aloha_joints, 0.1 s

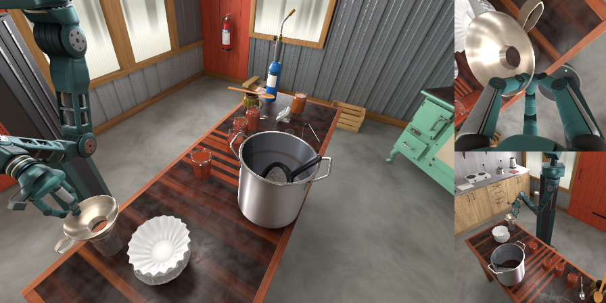R joints 115 15 119 64 -104 133, 67 -386 166, 32 -20 -93, -78 50 -37, 0, tips 0 -10 152, 5 3 151, -5 3 151. Torso joints 782. Camera 400 -832 708, 19 73 -66, 97 -24 1
[2.006, 0.263, 2.077, 1.121, -1.812, 2.322, 0.00, 0.000, -0.010, 0.152, 0.005, 0.003, 0.151, -0.005, 0.003, 0.151, 0.782]

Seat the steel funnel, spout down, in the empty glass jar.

[2.007, 0.254, 2.070, 1.119, -1.804, 2.307, 0.28, 0.000, 0.021, 0.130, -0.029, -0.016, 0.118, 0.029, -0.017, 0.117, 0.783]
